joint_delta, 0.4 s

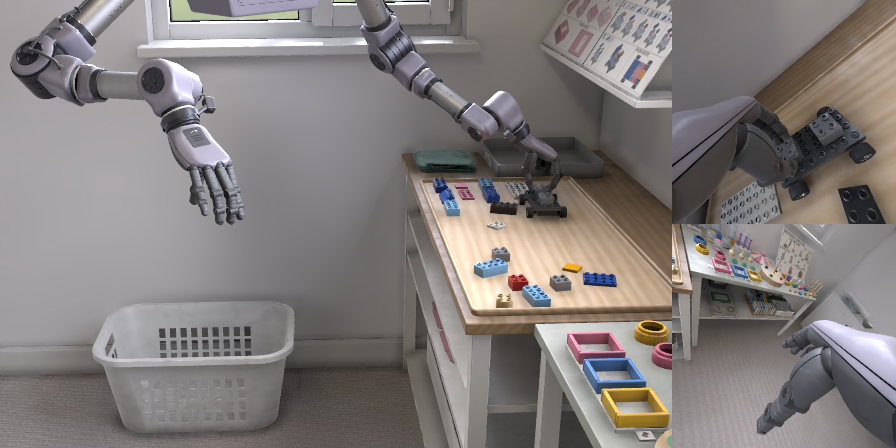R joints -24 51 126 27 -58 32, 398 -405 254, 0 0 -100, 100 0 0, 96, tips 15 -12 123, 26 105 124, 5 106 125, -16 106 122, -40 102 103. L joints -15 35 76 1 -37 62, 349 598 57, 2 0 -100, -69 -72 -1, 25, tips 15 -26 124, 22 -66 125, 5 -65 125, -12 -43 56, -28 -40 50. Torso joints 736. Base. Camera 1596 -1207 732, -70 63 -34, 67 74 -1

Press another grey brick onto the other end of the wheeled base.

R496508502501504507500 L502499497505495498485t505462483i498521493m500520491r500500500l500501501 T499 B500500500
